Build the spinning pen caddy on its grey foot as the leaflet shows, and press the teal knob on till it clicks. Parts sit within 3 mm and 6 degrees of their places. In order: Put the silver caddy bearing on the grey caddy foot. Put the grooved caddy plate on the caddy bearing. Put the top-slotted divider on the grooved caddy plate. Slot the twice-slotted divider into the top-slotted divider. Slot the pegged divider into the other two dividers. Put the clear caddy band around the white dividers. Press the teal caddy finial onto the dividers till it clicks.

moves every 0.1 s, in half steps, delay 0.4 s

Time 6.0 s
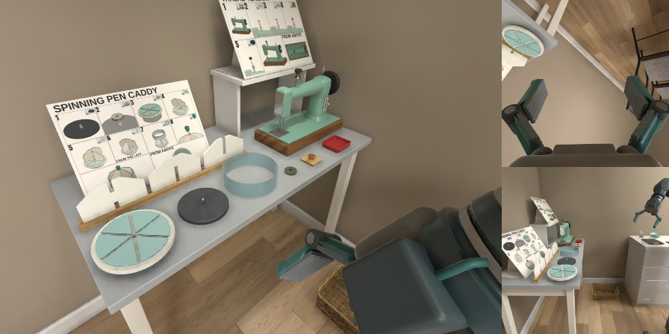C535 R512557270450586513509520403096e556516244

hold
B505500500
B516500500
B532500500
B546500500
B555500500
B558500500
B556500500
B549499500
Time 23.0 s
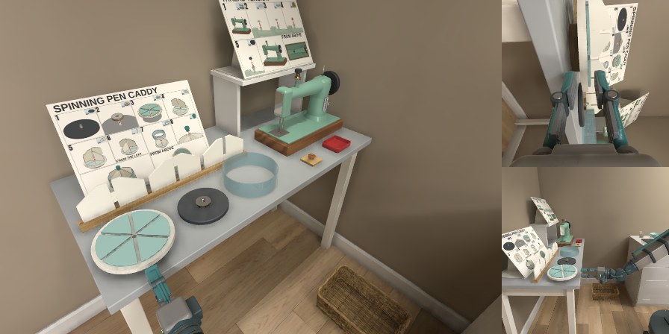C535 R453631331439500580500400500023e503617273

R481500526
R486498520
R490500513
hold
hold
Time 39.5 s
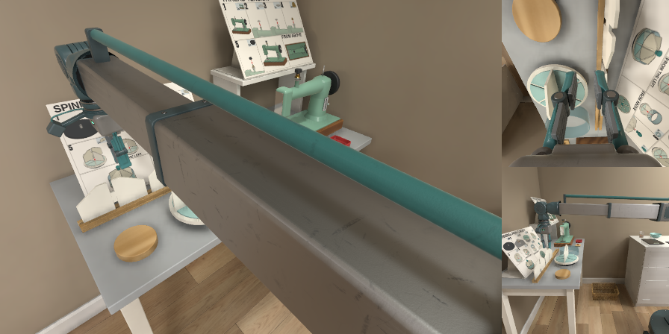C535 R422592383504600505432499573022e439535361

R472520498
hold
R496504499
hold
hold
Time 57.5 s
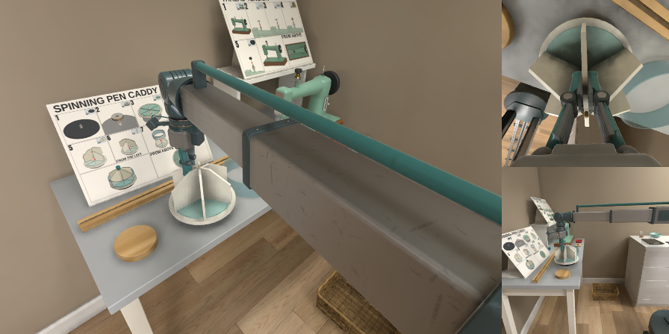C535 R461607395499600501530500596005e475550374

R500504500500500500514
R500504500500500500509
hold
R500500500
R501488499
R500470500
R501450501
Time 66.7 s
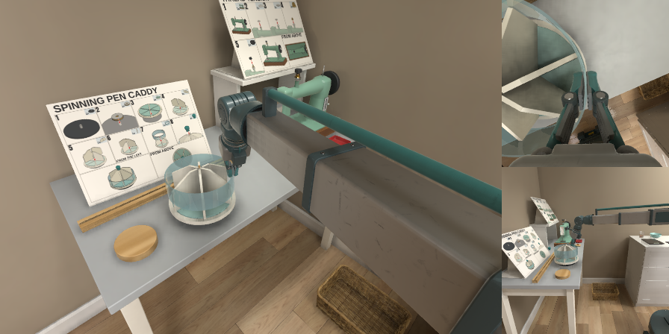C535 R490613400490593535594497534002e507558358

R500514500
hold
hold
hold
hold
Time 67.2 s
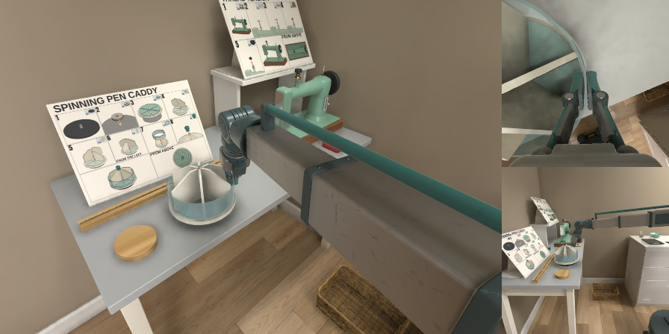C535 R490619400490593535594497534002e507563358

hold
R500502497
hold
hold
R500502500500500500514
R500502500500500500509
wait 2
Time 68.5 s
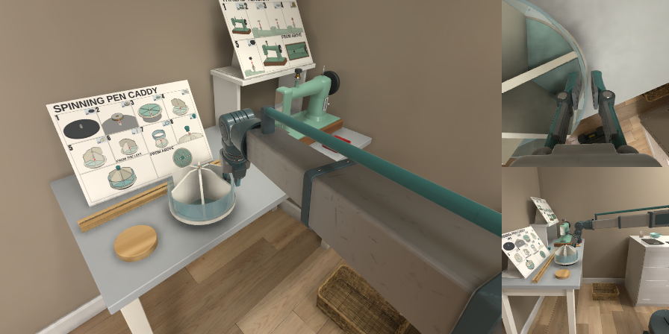C535 R490620400490593535594497534015e507564358

R521428518501502501500
R532428542506504503500
R538436570507506504500
R534450600513506507533
R526470625517504508500
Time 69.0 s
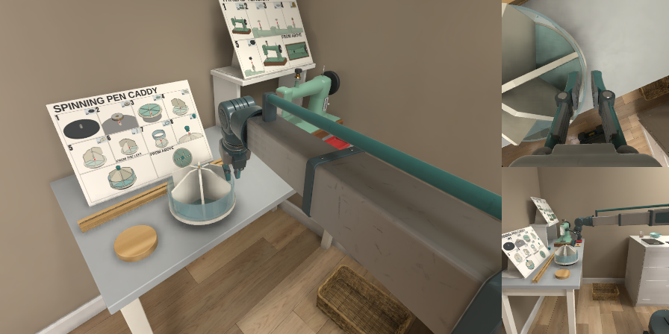C535 R491610400490593535594497534015e508554359

R515488640521502510500
R505504647521502510500
R497518647524500510500
R491530647524500510500
R485540644524498510500
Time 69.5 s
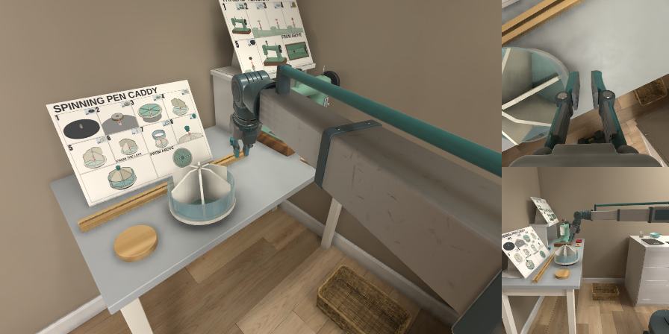C535 R496600414488591540595498531017e513548368

R481548640524496510500
R477556636524496510500
R474566631526496508500
R472570623523496508500
R471576614517496505500
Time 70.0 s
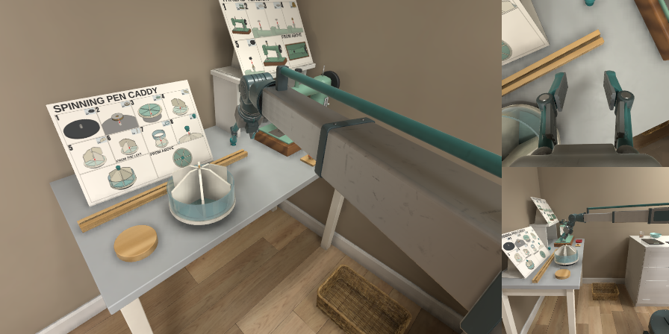C535 R496603442483583553595500531048e515555388

R473570594513498504500
R477560572
R485542547
R492524526
hold
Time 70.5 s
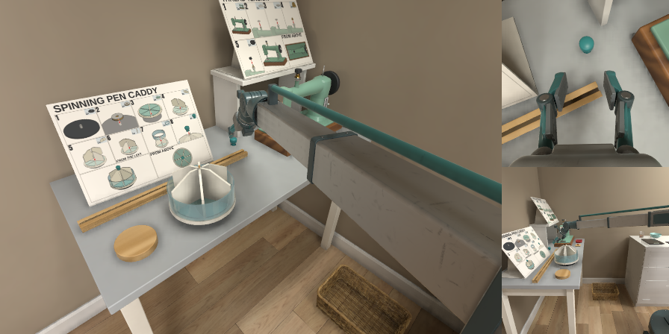C535 R491617469477572565594500534048e512574411

hold
hold
hold
R496508510
R492518520497500500500
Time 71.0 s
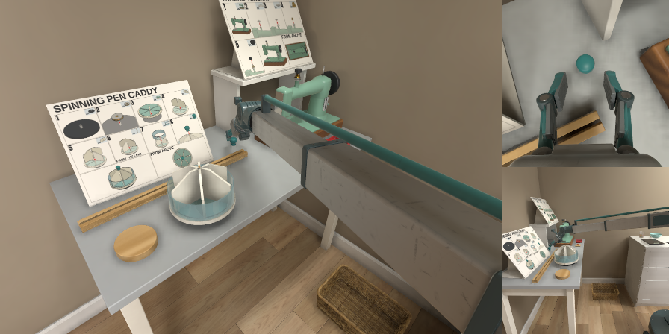C535 R488624477476571567594500534048e510579416

R489526528496500499500
R488532533
R488532533
R489532531
R491528527
R492522520
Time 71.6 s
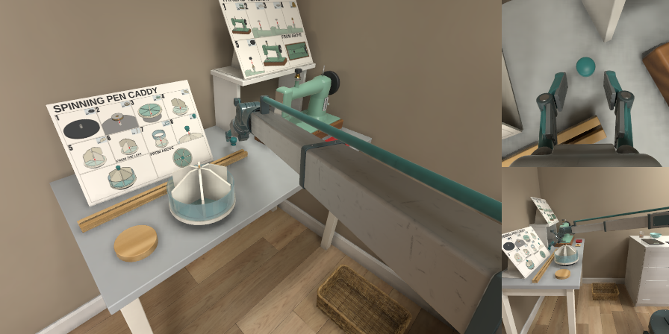C535 R487626480476572566594500534048e509582420

hold
hold
hold
R500502500500500500460
R501502501500500500460
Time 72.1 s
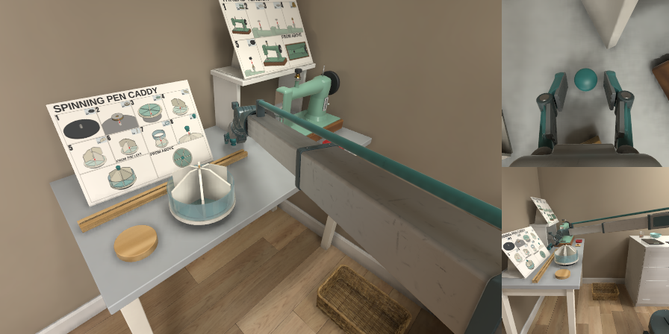C535 R485632485477572565594500534048e507586425

R501500501500500500460
R501500501500500500460
R500500500
hold
hold
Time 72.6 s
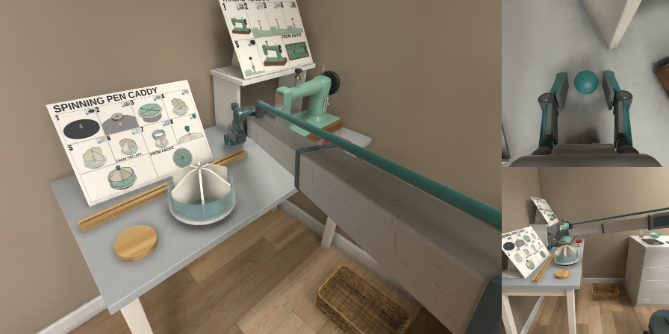C535 R485633486477572565594500534040e507587425

hold
hold
hold
R500480497
R500458492
R498430470
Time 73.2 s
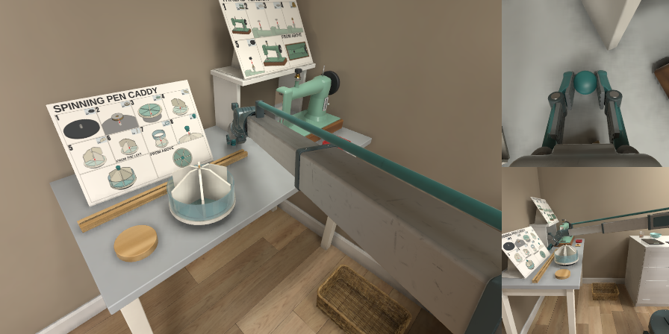C535 R485633486477572565594500534027e507587425

R495410448500498500500
R493404421500496500500
R493406401500494500500
R490412387500494500500
R490420379500494500500
R487428373500492500500
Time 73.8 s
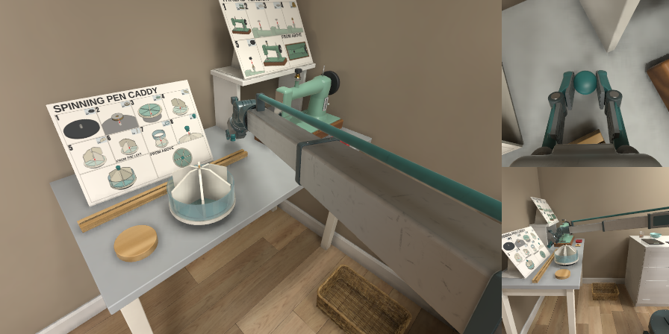C535 R485622481476572565594500534027e507576419

R484434370500492500500
R481444365499490499500
R481448365499490499500
R478454362500490500500
R477458360500490500500
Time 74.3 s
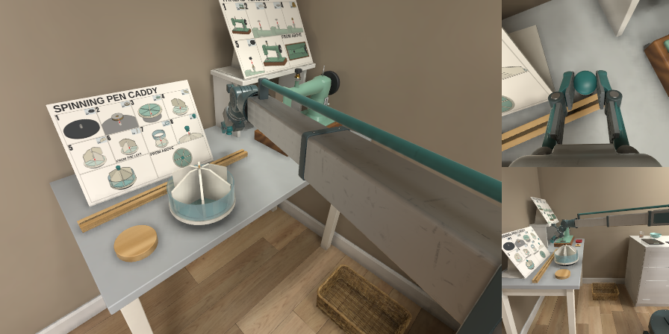C535 R483607461474572564593500538027e507564402

R475466359500490500500
R474472358500488500500
R471478358499488501500
R468484358499486501500
R467492362499488501500
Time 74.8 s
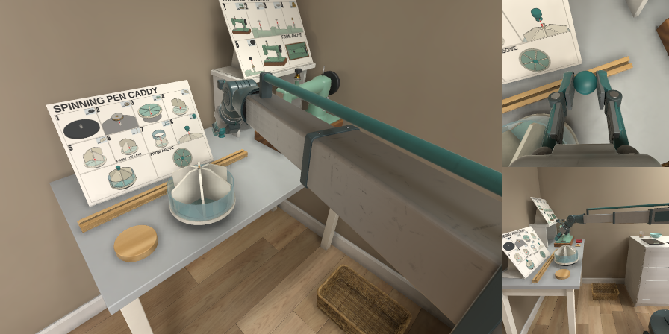C535 R479597435470572563590500543027e506554377

R467498373500488500500
R473504396500490500500
R478506423500492500500
R487506454
hold
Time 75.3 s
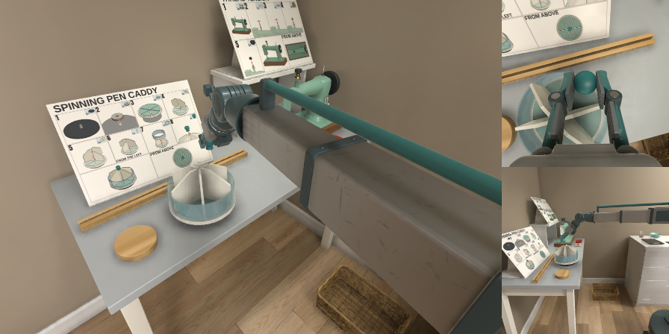C535 R473593405465572560586500551027e505551347

R497502492
hold
hold
hold
hold
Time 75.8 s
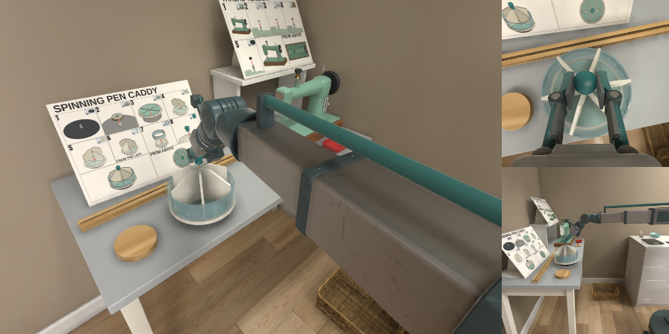C535 R469593393462572558584500555027e504551338

R501504501
R501508501
R501512501
R500512500499500501500
R500514500
R500514500
R500514500
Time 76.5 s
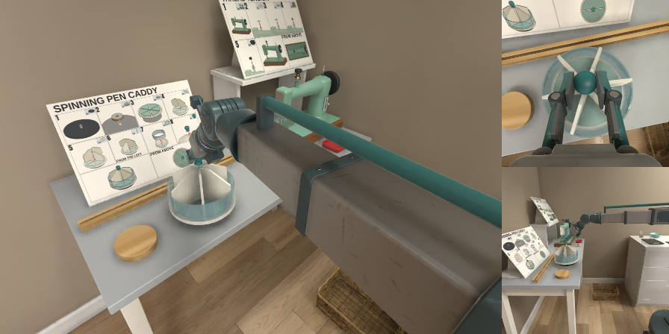C535 R469594392462572558584500555027e504552338

R500514500
R500516500
R500516500
R500516500
R500520500
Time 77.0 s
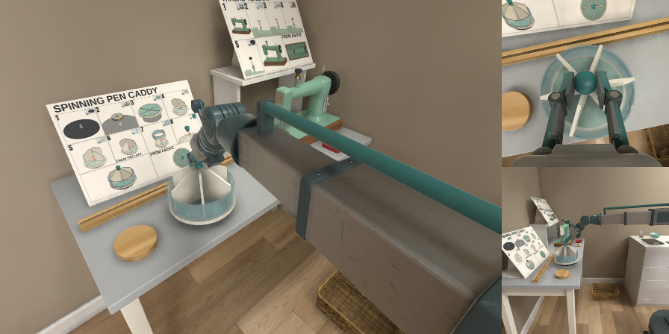C535 R469597392462572558584501555027e504554338

hold
hold
hold
R499504501500500500500
hold
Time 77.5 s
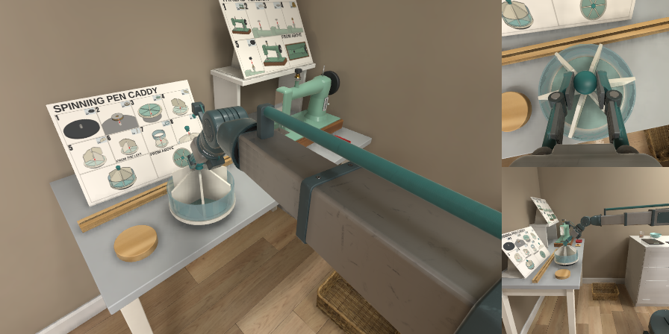C535 R469598392461571558584501555027e504555338

R499504504
hold
R500500500
hold
R500500500
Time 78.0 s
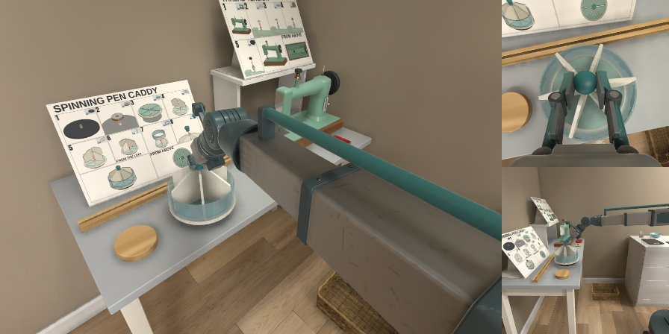C535 R469598392461571559584501555027e504555338

hold
R499500501500500500518
hold
hold
R500500500
hold
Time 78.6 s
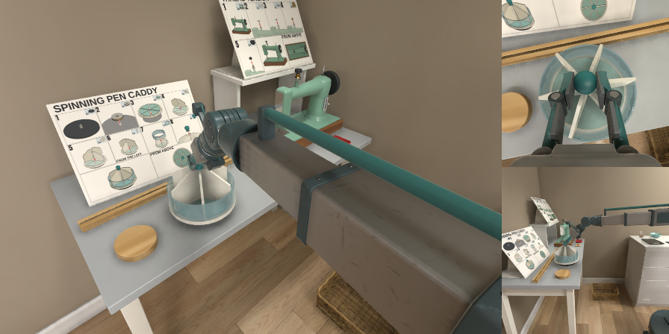C535 R469598392461571559584501555027e505555338

R506498494497500497500
R512496484
R519484471497500497500
R525468463
R533448451
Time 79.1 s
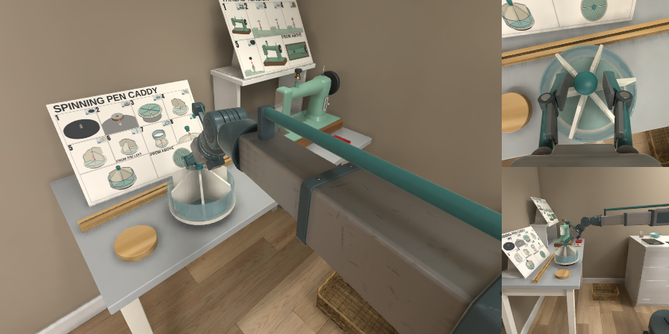C535 R469598392461571559584501555045e504555338

R540430439
R546422430
R548424424
R546438430
R539458440
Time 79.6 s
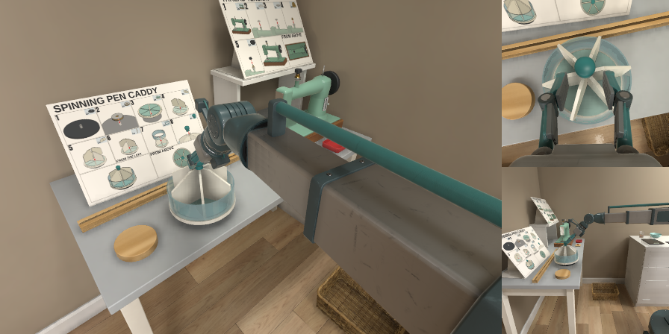C535 R474591385462572558584501555045e509549331

R526474459
hold
hold
hold
hold
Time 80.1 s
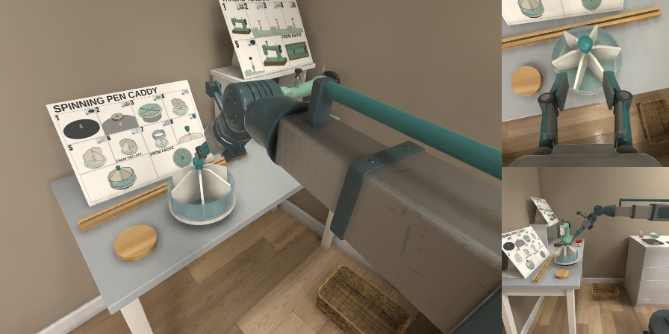C535 R482579372462572558584501555045e517539318

hold
hold
hold
hold
hold
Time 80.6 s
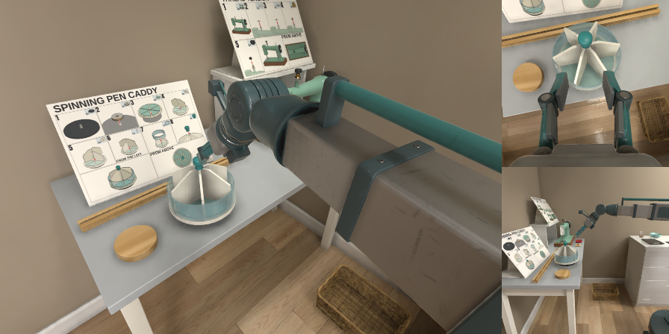C535 R483579371462572558584501555045e518539317

hold
hold
hold
hold
